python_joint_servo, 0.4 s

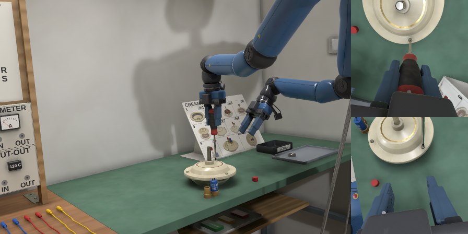R joints 22 -3 98 42 -89 -81, 469 -214 166, 33 58 -74, 87 -50 0, 50. L joints -35 43 49 0 -92 114, 568 -122 212, 0 0 -100, 98 -19 0, 30. Torso joints 838. Base. Camera -78 1168 438, 53 -84 -14, -85 -53 -6
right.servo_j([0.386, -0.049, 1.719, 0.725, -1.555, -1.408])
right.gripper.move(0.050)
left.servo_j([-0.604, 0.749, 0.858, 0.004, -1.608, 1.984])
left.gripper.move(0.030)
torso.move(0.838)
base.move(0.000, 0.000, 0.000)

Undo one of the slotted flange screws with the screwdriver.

right.servo_j([0.386, -0.048, 1.717, 0.725, -1.554, -1.409])
left.servo_j([-0.602, 0.752, 0.872, 0.003, -1.627, 1.247])
left.gripper.move(0.000)
